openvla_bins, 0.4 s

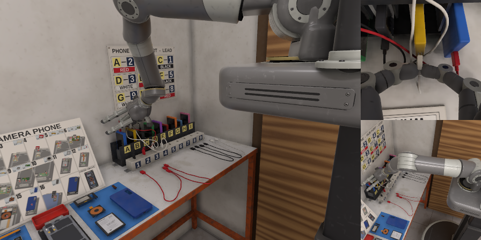R -253 21 1099, -53 54 65, -71 13 -69, 2, tips 0 -16 157, 30 127 155, 0 9 159, -30 126 156. Base. Camera 1267, -4 -96 -27

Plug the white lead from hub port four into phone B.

128 128 128 128 145 133 0 128 128 128 128 128 128 128 128 128 128 128 128 128 128 128
